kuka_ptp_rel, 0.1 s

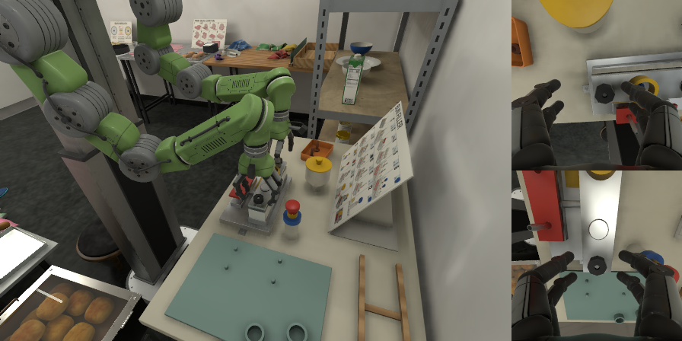R joints -21 13 11 94 109 161 126, 479 -41 126, 0 0 -100, 100 5 0, 65, tips 19 -40 146, 18 40 146, -18 40 147, -18 -40 146. L joints -6 -23 79 46 134 126 -135, 480 165 124, 0 2 -100, -11 -99 -2, 88, tips 18 43 146, 18 -61 147, -18 -61 146, -18 61 147. Torso joints 787. Camera 682 -531 633, -31 72 -62, 93 35 -5

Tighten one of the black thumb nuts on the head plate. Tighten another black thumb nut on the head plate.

R: PTP_REL {A1 -0.16, A2 -3.22, A3 9.26, A4 -6.21, A5 -0.29, A6 -0.03, A7 -1.59}
R: GRIP(64.3)
L: PTP_REL {A1 0.44, A2 0.86, A3 1.04, A4 -1.15, A5 -1.14, A6 1.86, A7 -0.38}
L: GRIP(126.1)
